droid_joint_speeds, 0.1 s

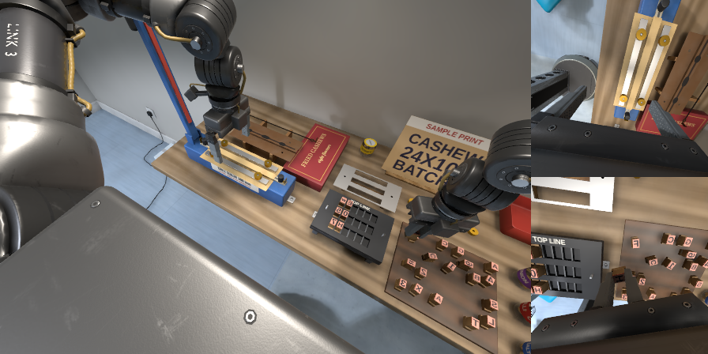R joints 107 20 -124 108 -59 6 -23, 494 -171 105, 0 0 -100, 33 -95 0, 19. L joints 123 48 -123 126 -72 14 73, 430 331 208, 0 0 -100, 100 -2 0, 110. Torso joints 761. Base. Camera 114 38 621, 52 31 -80, 51 -86 0

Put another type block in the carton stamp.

[0.00, -0.43, 0.02, -0.23, 0.06, 0.13, -1.07, 1.00, 0.00, 0.00, 0.00, 0.00, 0.00, 0.00, 0.00, 0.00, 0.001, 0.000, 0.000, 0.00]
